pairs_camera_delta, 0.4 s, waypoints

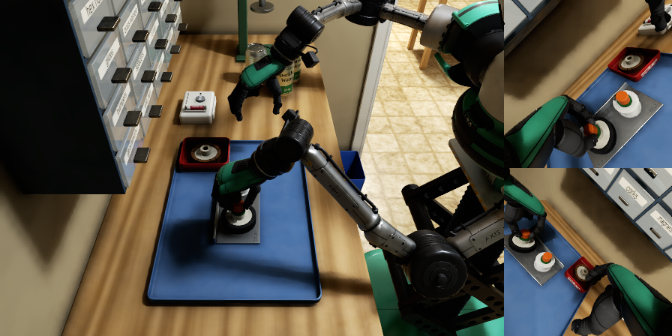R 13 -133 949, 0 74 68, -98 14 -16, 75, tips 15 2 124, 24 91 125, 6 92 125, -10 40 66, -21 39 60. L -29 71 822, 0 73 68, 98 15 -16, 14, tips 16 -31 124, 24 -59 125, 6 -61 125, -10 -43 56, -22 -42 51. Base. Camera 681, -1 -73 -68

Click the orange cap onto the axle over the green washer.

R: position x=-1 y=+0 z=+0 rotation rx=+0.1 ry=-0.1 rz=+0.2 grip=+1 thumb thumb_x=+0 thumb_y=+1 thumb_z=+0 index index_x=+0 index_y=+0 index_z=+0 middle middle_x=+0 middle_y=+0 middle_z=+0 ring ring_x=+0 ring_y=+0 ring_z=+0 little little_x=+0 little_y=+0 little_z=+0 | L: position x=+0 y=+11 z=+11 grip=-13 thumb thumb_x=+1 thumb_y=-25 thumb_z=-10 index index_x=-2 index_y=+12 index_z=-5 middle middle_x=+0 middle_y=+13 middle_z=-5 ring ring_x=+0 ring_y=+1 ring_z=+1 little little_x=+1 little_y=+1 little_z=+1 | base forward=+0 left=+0 turn_left=+0.0
